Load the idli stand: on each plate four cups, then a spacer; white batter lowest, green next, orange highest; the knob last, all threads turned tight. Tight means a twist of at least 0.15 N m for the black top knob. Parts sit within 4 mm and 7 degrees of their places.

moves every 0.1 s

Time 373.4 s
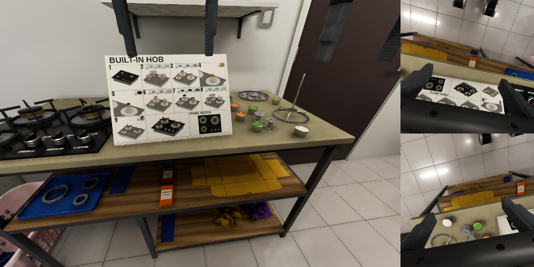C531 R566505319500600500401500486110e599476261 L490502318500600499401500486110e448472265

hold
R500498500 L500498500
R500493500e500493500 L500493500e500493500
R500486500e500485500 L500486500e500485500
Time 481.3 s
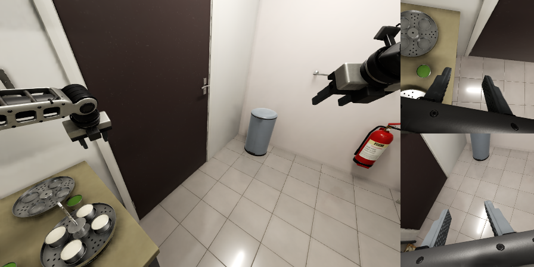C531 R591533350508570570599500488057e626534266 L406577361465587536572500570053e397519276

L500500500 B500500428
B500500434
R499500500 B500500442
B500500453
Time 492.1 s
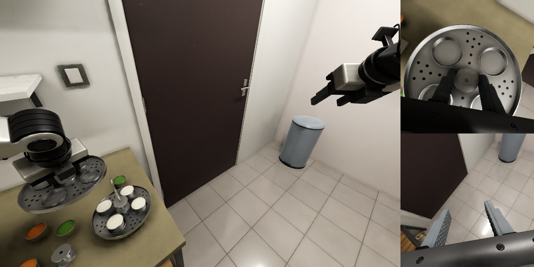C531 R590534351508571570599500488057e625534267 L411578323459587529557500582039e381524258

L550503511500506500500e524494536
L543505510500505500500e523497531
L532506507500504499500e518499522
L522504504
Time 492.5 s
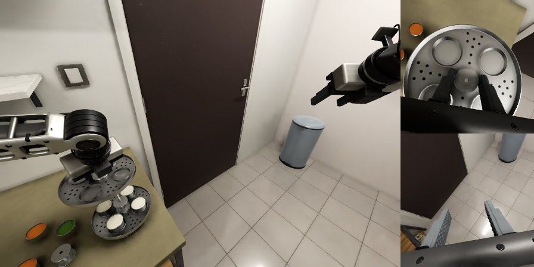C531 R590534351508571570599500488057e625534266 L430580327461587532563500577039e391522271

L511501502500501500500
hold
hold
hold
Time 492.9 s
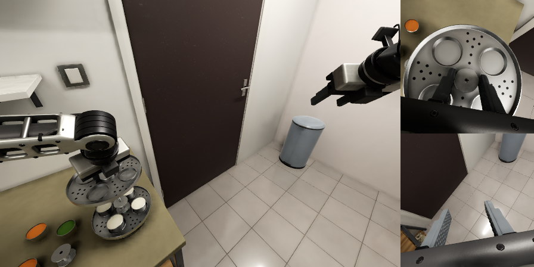C531 R590534351508571570599500488057e626534266 L433580327462587532564500577039e393522273

hold
L500502501
L501504501
L501506501
L501506500
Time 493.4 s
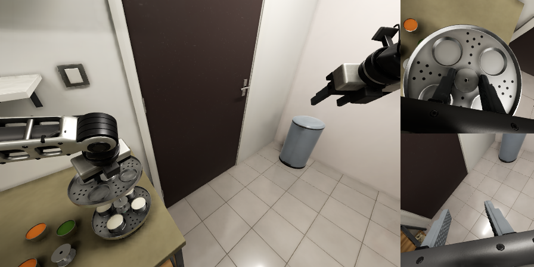C531 R590534351508571570599500488057e625534266 L433582328462587532564500577039e393523273

L500506500
L500505500
hold
hold
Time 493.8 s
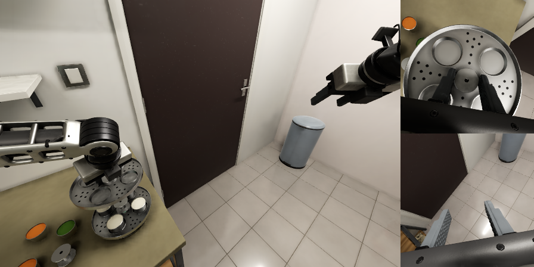C531 R590534351508571570599500488057e625534266 L433584328462587532564500577039e393524274

hold
L501503499
L501507499
L500509500
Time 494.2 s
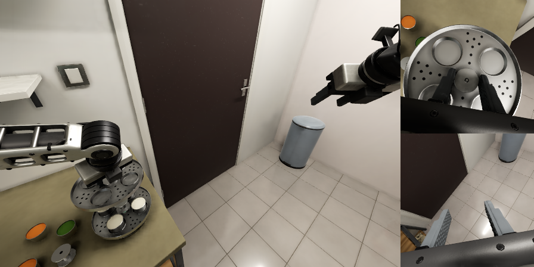C531 R590534351508571570599500488057e625534266 L433586327461587532564500577039e393525274

L500509500
hold
hold
L500500500
L500500500
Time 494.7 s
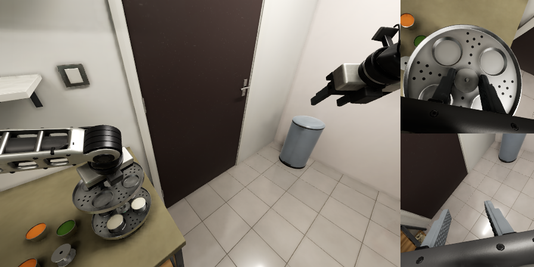C531 R590534351508571570599500488057e625534266 L433588327462587532564500577039e393526274

L500501500
L500508500
L500518500
L500530500500501500500
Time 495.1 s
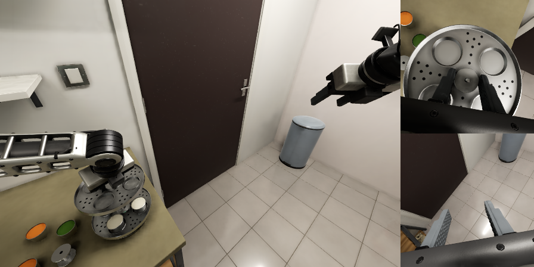C531 R590534351508571570599500488057e625534266 L433592327461587532564500577039e393528275

L500537500
L500536500
L500531500
L501522500
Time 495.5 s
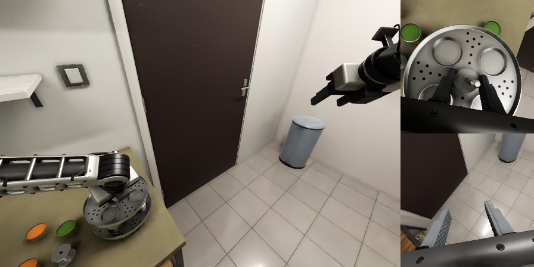C531 R590534351508571570599500488057e625534266 L433607328462587532564500576039e395535276

L500514499
hold
L500501500500500500511
hold
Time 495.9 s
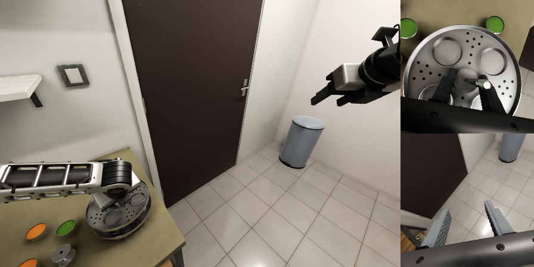C531 R590534351508570570599500488057e625534267 L433611328462587532565500576039e395537277

hold
hold
hold
hold
L500492500
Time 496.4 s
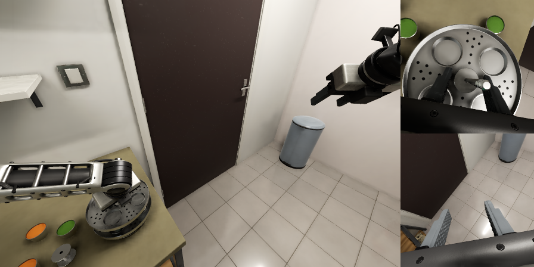C531 R590534351508571570599500488057e625534266 L433611327462587532565500576050e395537277

L501483498500499500500e499487500
L506478492500496500500e500487501
L510479483500492500500e502492503
L506483471500487500500e498496500
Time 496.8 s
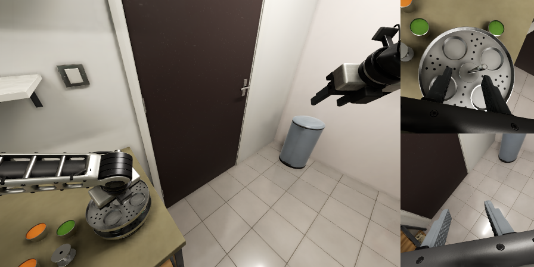C531 R590534351508571570599500488057e625534266 L435602322459587529558500581050e395533277

L499487461500483500514e495497496
L489494453500482500500e488500489
L481500449500482500500e482504481
L476505448499482500500e479506476
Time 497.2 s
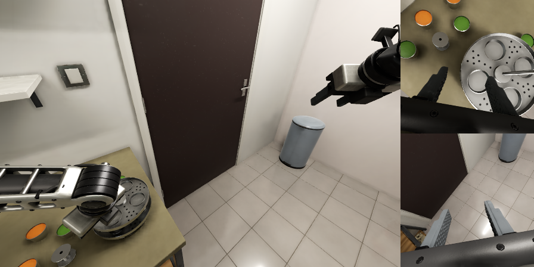C531 R590534351508571570599500488057e625534266 L430599302453587518535499594064e391533272

L475507449499483500500e478504473
L474508450500483500500e477506468
L473510452500483500500e478509464
L471517457499483500500e480510462
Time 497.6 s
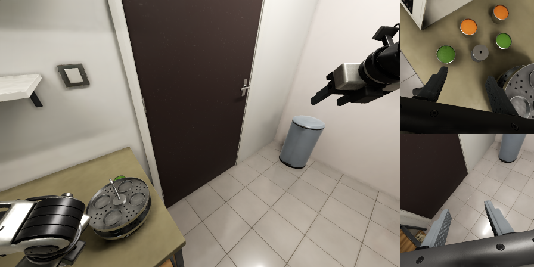C531 R590534351508570570599500488057e625534267 L419603282451587506511499599064e381536259

L469525463499483500500e483508462
L471529475500485500500
L475529486500488500500
L482524493500492500500
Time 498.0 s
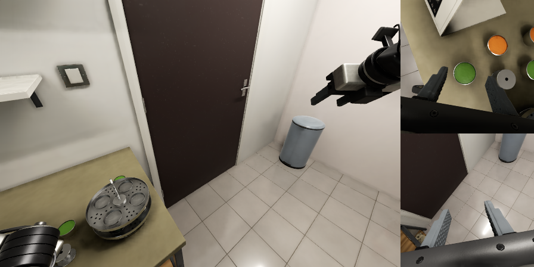C531 R590534351508570570599500488057e626534266 L407615272450587495490500600064e376539245

L488517497500495500500
L494509500500497500500
hold
hold
hold
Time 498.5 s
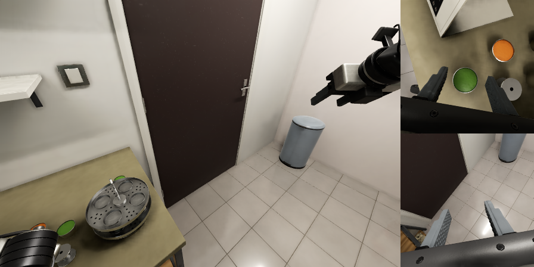C531 R590534351508571570599500488057e625534266 L405619272451587494487500599064e375540243

hold
hold
L500505500
L500511500
L500516500
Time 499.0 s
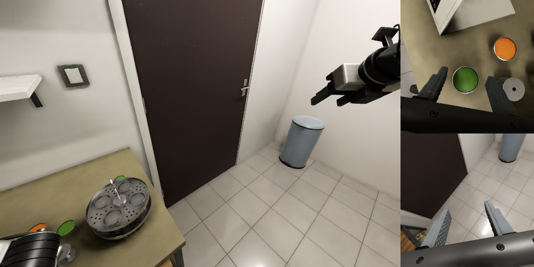C531 R590534351508571570599500488057e625534266 L405622272451587494487500599064e376541244

L500517500
L500515500
L500512500
hold
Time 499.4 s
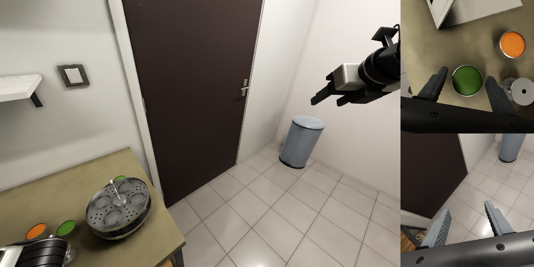C531 R590534351508571570599500488057e625534266 L405628272451587494487500599064e377544246

L500502500
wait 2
L500500500500500500460
L500500500500500500460
L500500500500500500460
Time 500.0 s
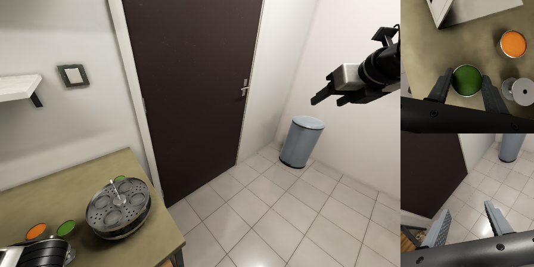C531 R590534351508571570599500488057e625534266 L405628272451587494487500599046e377544246

L500500500500500500490
L500496500500500500490
L500489500500500500490
L500481501500502500500
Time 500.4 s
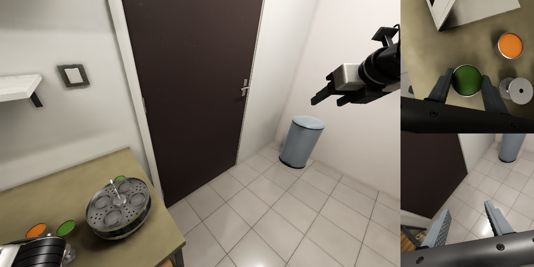C531 R590534351508571570599500488057e626534266 L405625272451587494487500599046e376543246

L501475501500506500500
L502470503500510500500
L504467507500514500500
L507467512500516501500e498487498
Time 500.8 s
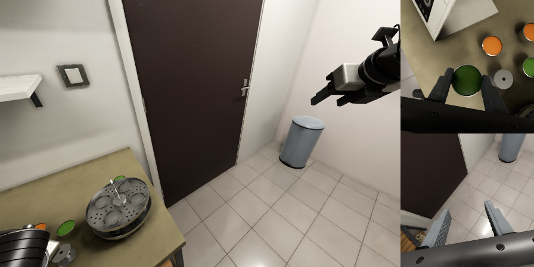C531 R590534351508570570599500488057e625534266 L406612274451587502504499600046e374539241

L511471517500517501500e501488507
L516476523500518500500
L521481528499519500500
L524487533500519500500
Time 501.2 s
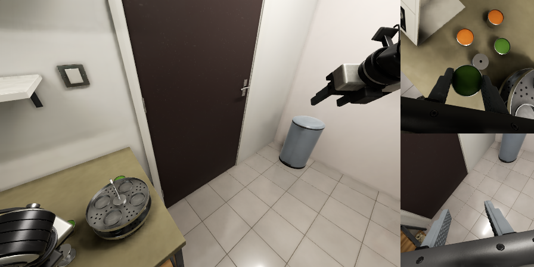C531 R590534351508570570599500488057e626534266 L414602284453587515530500595046e376535247

L527492538500518500500
L529495540500518500500
L530496540500518500500
L531496540501518500500e519494531
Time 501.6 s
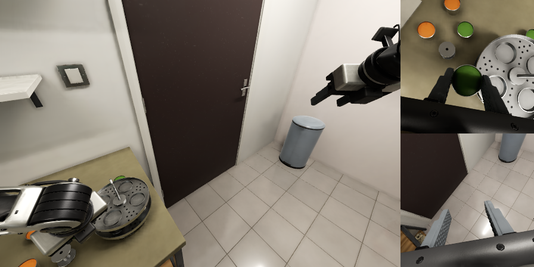C531 R590534351508571570599500488057e625534266 L426600301458587527554501584046e383533261

L531495541501519500500e519493528
L531496540500519500500e519495525
L530496539500518500500e518496522
L528496536500516499500e517495519
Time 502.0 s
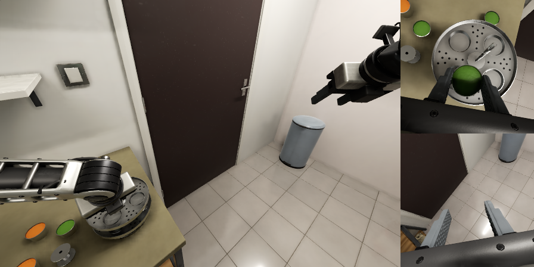C531 R590533351508570570599500488057e625535267 L439598318467587537575501566046e391531273

L525496532501515499500
L520500525501512500500
L515505518500510500500
L510508512500507500500
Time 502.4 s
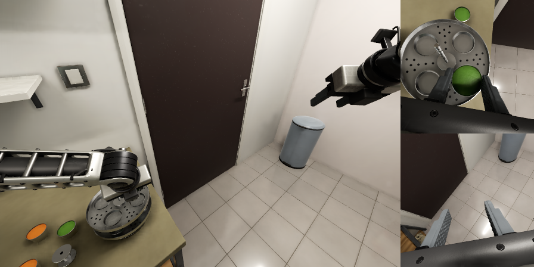C531 R590535351508571570599500488057e626534266 L447600328474587542585500553046e397531278

L504511505500504500500
L501510501500502500500
hold
hold
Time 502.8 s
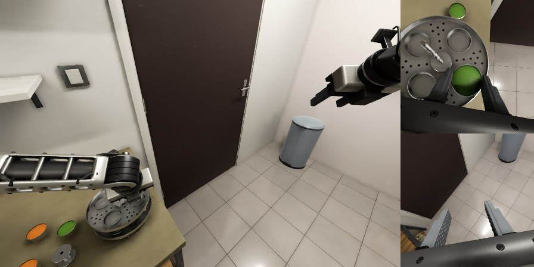C531 R590535351508571570599500488057e626534266 L448603329475587543586500550046e398533279

hold
L499504500
L499509500
L499511500
L500510499
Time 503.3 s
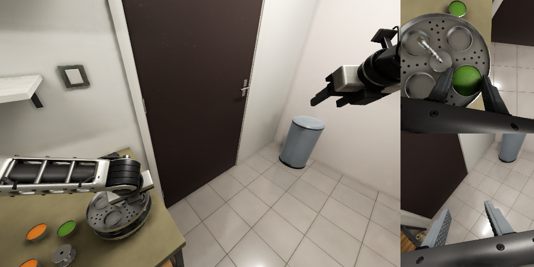C531 R590535351508571570599500488057e626534266 L447606329475587543586500550046e398535279

hold
L500502500501500500511
hold
hold
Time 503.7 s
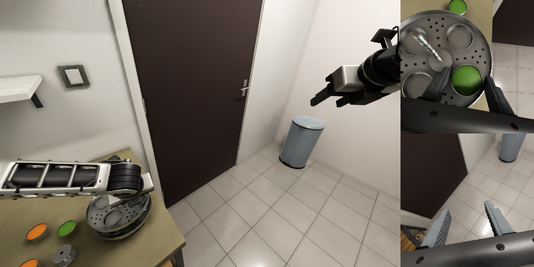C531 R590535351508570570599500488057e626534266 L447608329475586543586500550057e398536279

hold
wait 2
L500490499
L501481498
L502477490
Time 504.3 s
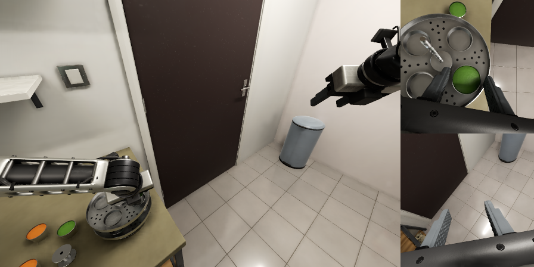C531 R590535351508571570599500488057e626534266 L448603328475586544586500550057e398534279

L501480482499501500500
L489484477
L474491475500501500507
L459499476
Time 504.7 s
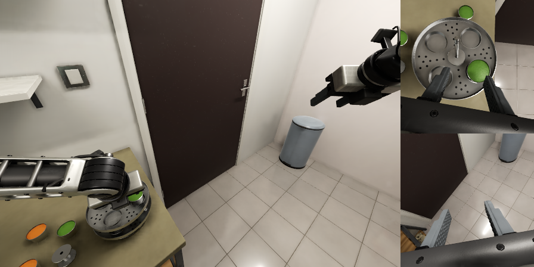C531 R590535351508571570599500488057e626534266 L443597319475587544587500549064e391530272

L451505479500501500500
L447508482
L447510484
L446511484500501500500
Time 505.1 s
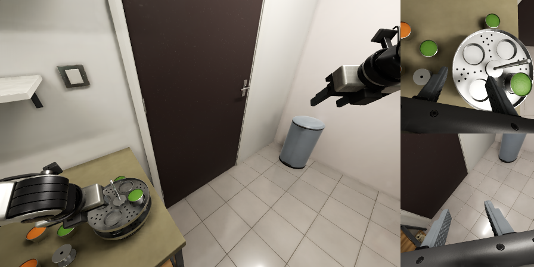C531 R590535351508570570599500488057e626534266 L421600311476587544588500548064e377532249

L446512485
L449518491
L454526499499501500500
L465531508
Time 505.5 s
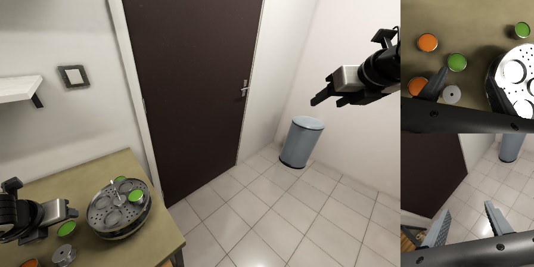C531 R590534351508570570599500488057e626534266 L400607308477587544588499547064e372535229

L476532514
L487526514
L493518511
L497509506
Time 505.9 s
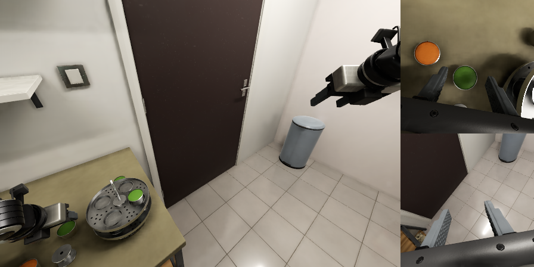C531 R590535351508571570599500488057e626534266 L393619313477587544589500547064e373537234

hold
hold
hold
hold
L500505500
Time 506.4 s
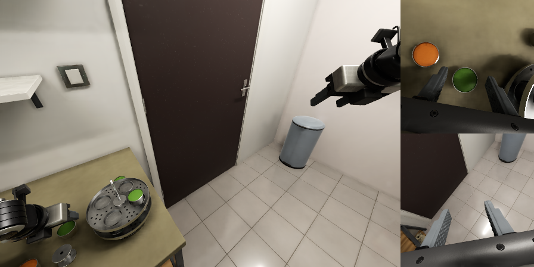C531 R590535351508570570599500488057e626534266 L392619313477587544588500547064e373537235

L500511500e501501507
L501516500e501501508
L500517500e502503509
L500516499
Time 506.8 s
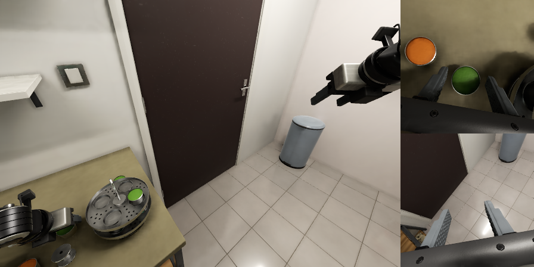C531 R590534351508570570599500488057e625534266 L392626313477587544588500547064e374537238

L500512499500501500500
L500506500
L500502500
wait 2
L501500500500500500460
L501500500500500500460
